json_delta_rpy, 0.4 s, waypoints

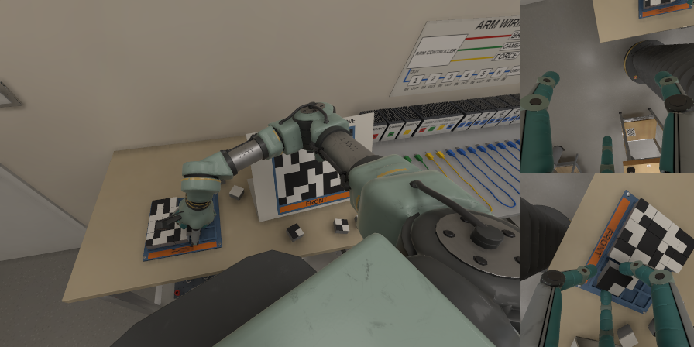R 427 -17 85, 11 26 -96, 94 -35 2, 40, tips 0 -25 146, 26 13 146, -26 13 146. L 354 385 407, 0 0 -100, 0 -100 0, 142, tips 0 82 147, 71 -41 147, -71 -41 147. Base. Head -31 50. Camera 92 -38 671, 55 -33 -77, -52 -86 0

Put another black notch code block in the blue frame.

{"right": {"position": {"x": 0.8, "y": -0.8, "z": -18.5}, "rotation": {"roll": -0.3, "pitch": -0.4, "yaw": 0.0}, "grip": 0.18, "thumb": {"thumb_x": 0.0, "thumb_y": -0.8, "thumb_z": 0.0}, "index": {"index_x": -6.3, "index_y": -1.2, "index_z": -1.5}, "middle": {"middle_x": 5.8, "middle_y": -1.0, "middle_z": -1.5}}, "left": {"position": {"x": 0.1, "y": 0.0, "z": -0.1}, "rotation": {"roll": 0.1, "pitch": -0.1, "yaw": 0.0}}}
